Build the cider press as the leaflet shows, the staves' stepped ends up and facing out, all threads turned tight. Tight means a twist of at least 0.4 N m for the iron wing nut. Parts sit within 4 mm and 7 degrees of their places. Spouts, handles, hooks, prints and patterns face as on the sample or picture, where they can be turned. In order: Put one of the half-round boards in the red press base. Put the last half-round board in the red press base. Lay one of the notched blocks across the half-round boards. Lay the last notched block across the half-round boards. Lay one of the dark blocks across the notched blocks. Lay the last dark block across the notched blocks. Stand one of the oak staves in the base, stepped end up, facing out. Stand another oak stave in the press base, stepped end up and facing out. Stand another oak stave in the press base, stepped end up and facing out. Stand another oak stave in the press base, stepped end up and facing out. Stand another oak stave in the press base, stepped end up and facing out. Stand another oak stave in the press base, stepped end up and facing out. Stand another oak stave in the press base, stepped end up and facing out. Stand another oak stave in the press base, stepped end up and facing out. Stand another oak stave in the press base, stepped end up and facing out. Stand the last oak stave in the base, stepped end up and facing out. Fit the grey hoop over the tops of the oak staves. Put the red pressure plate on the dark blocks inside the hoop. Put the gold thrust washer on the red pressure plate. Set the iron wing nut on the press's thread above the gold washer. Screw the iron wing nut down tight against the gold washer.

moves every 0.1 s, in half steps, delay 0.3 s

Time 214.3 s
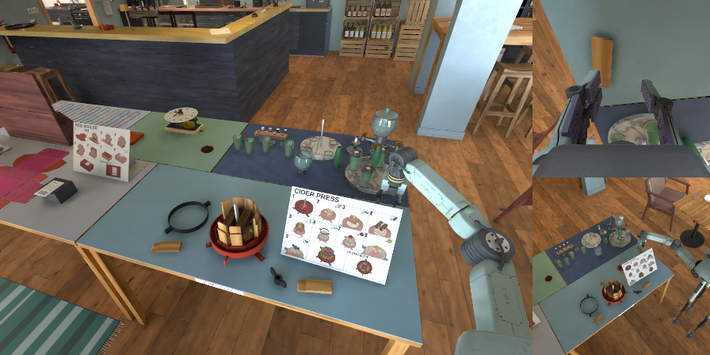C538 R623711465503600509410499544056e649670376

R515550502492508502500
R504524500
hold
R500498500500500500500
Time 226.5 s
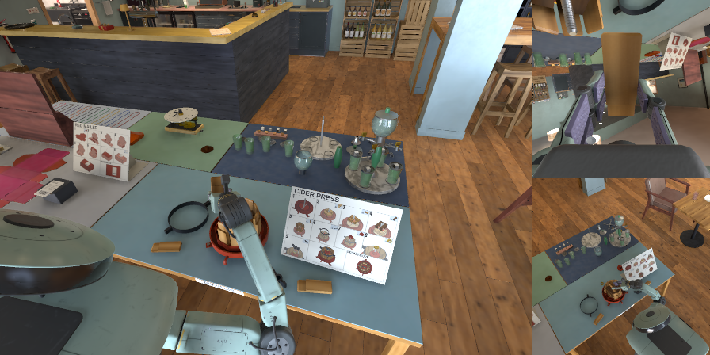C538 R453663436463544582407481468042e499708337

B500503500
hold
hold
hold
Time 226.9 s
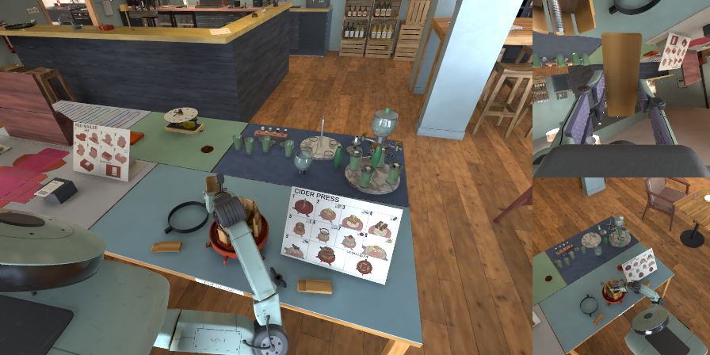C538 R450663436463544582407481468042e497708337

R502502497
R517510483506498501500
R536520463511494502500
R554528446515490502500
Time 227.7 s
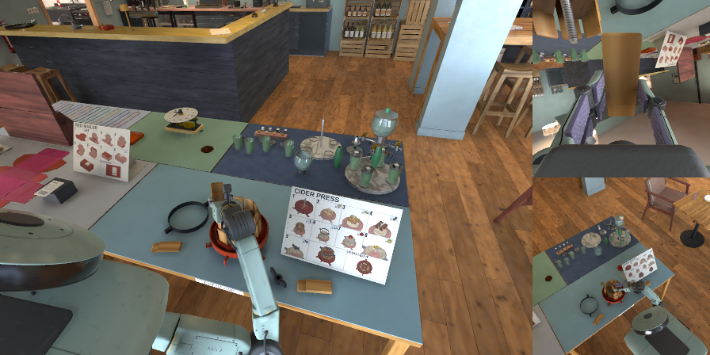C538 R459668427458536583409483462042e489726328

R570556461524488503500
R561568492525486501500
R548578524525488501500
R526582550519490500500
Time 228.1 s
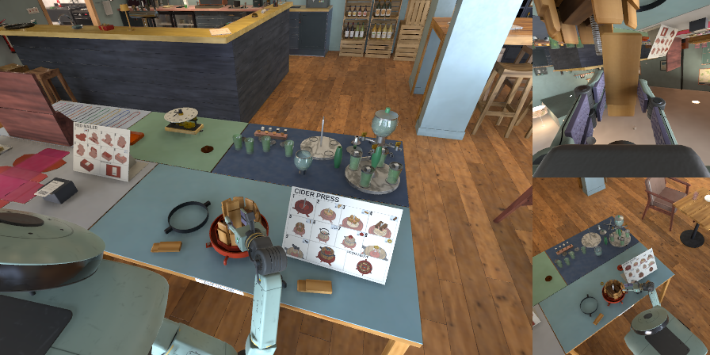C538 R474678415451519585413489452042e475745324

R506580560514492499500
R491568558512494500500
R483552548509496501500
R485528528
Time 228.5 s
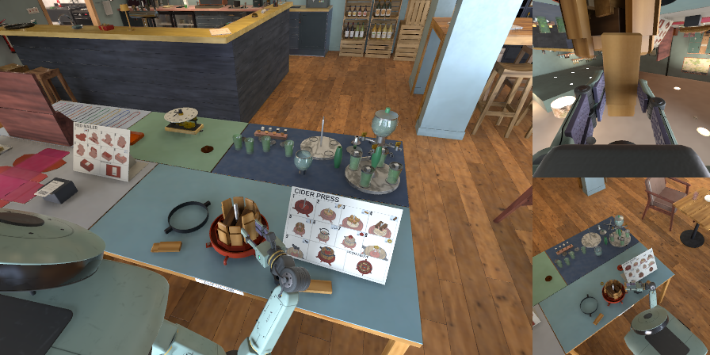C538 R482695421443505582418497443042e465756332

hold
hold
hold
R503506499
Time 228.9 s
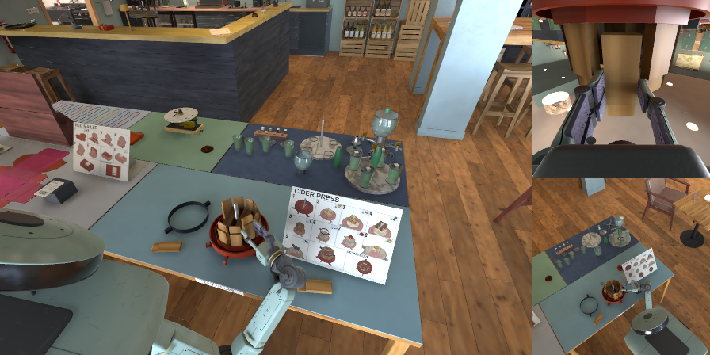C538 R480704429441500581419500441042e460760335

R503512499
R500516500
R500518500
R500522500
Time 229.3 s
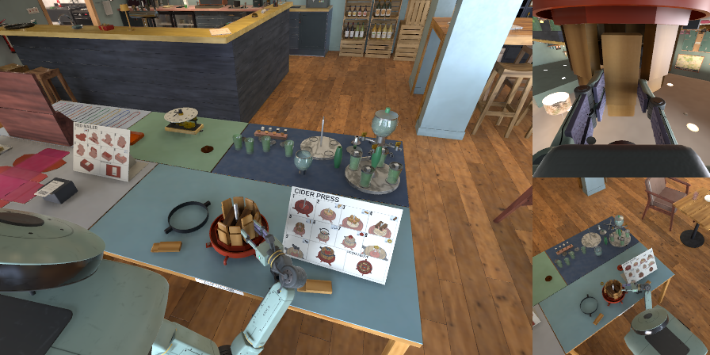C538 R480705429441500581419500441042e460760335

R500526500
R500526500
R500524500
R499514502
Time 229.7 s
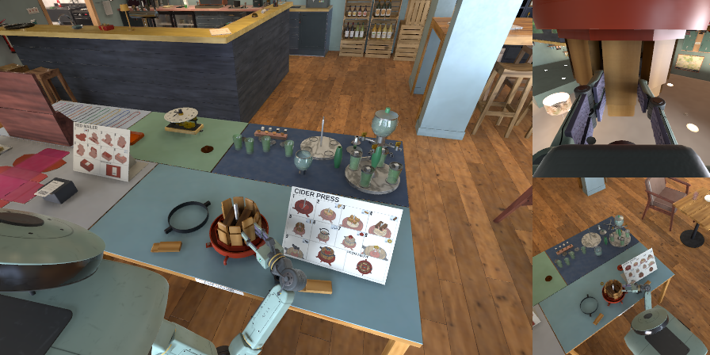C538 R480709429441500581419500441042e457762335

hold
R500502500
hold
R500502500500500500510
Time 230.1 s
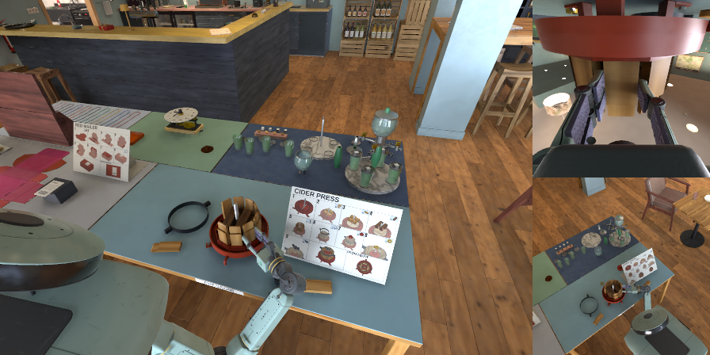C538 R480713429441500581419500441042e455763336

R500502500500500500505
hold
hold
R502498497
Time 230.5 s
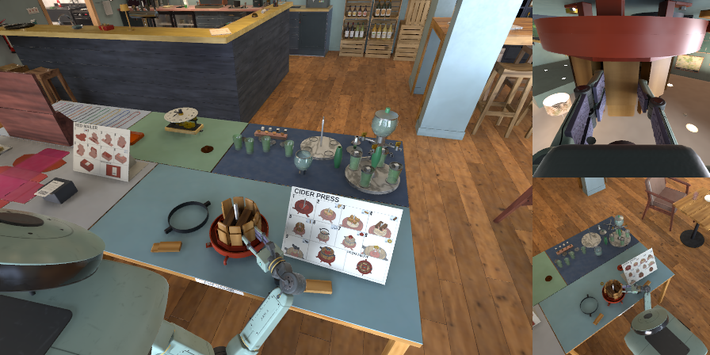C538 R480713429441500581419500441046e455763336

R513496482
R525492471497500498500
R534478474489500491500
R538464488479500485500
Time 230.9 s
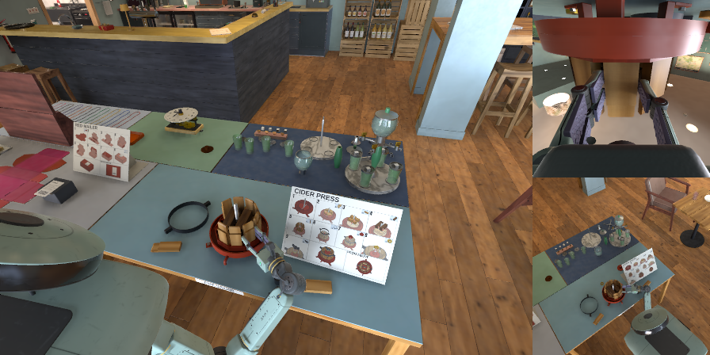C538 R480713428441500581419500441047e455763335

R538460495473500479500
R537466497471500478500
R534470497472500481500
R531470500472500481500
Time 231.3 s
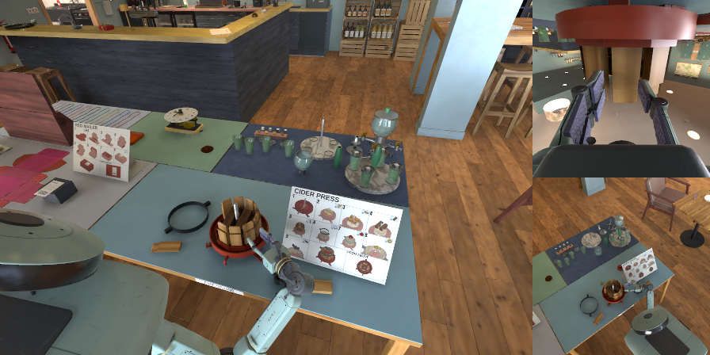C538 R488707424441513580419500441047e469753332

R531474500473500479500
R533478499473500479500e555418491
R534480497473500479500e551410484
R535482496471500478509e546402481
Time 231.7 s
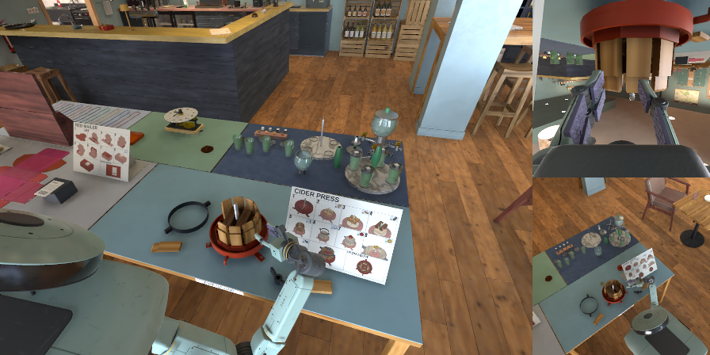C538 R495700423445539574420500440047e483736331

R533486496473502479500e539402481
R534488497473502479500e533402485
R535488496473502479500e528400489
R534490495474500482500e520404493
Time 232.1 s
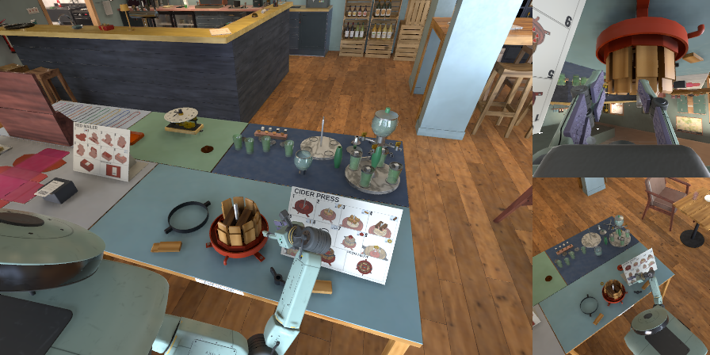C538 R503696423453562563420500440049e494716328

R529492494477500484500e513412494
R524492496481500484500e507424492
R514496497e504458498
hold
